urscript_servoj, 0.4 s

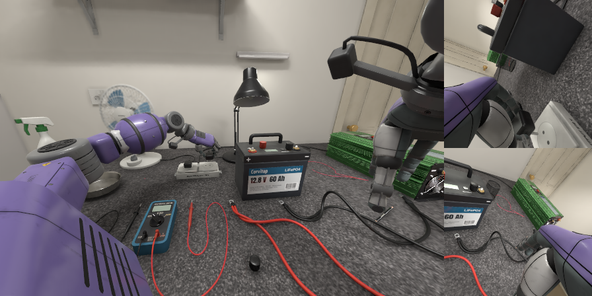R joints 136 12 -62 100 69 -115 78, 482 38 230, 0 0 -100, 100 0 0, 96, tips 15 -12 123, 21 106 124, 4 106 125, -13 107 122. L joints -38 97 79 74 111 -51 -67, 567 556 99, 41 30 -86, -74 66 -12, 31, tips 15 -27 123, 21 -72 125, 4 -73 125, -12 -69 122. Torso joints 338. Base. Head 46 20. Camera 176 67 359, 66 67 -34, 72 -70 0
servoj([2.3677, 0.2036, -1.0777, 1.7522, 1.2028, -2.0111, 1.3624]) # right
rq_move(0) # right
set_thumb([0.015, -0.012, 0.123]) # right
set_index([0.021, 0.106, 0.124]) # right
set_middle([0.004, 0.106, 0.125]) # right
set_ring([-0.013, 0.107, 0.122]) # right
servoj([-0.6608, 1.6844, 1.3806, 1.2894, 1.9419, -0.8910, -1.1620]) # left
rq_move(174) # left
set_thumb([0.015, -0.027, 0.123]) # left
set_index([0.021, -0.072, 0.125]) # left
set_middle([0.004, -0.073, 0.125]) # left
set_ring([-0.012, -0.069, 0.122]) # left
set_torso([0.338])
set_base([0.000, 0.000, 0.0000])
set_head([0.7982, 0.3497])

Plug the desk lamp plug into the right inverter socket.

servoj([2.3679, 0.2027, -1.0782, 1.7506, 1.2028, -2.0110, 1.3618]) # right
servoj([-0.6809, 1.6946, 1.3659, 1.2498, 1.9765, -0.8764, -1.2119]) # left
rq_move(213) # left
set_thumb([0.018, -0.050, 0.116]) # left
set_index([0.020, -0.055, 0.121]) # left
set_middle([0.004, -0.067, 0.123]) # left
set_base([0.000, 0.000, -0.0003])
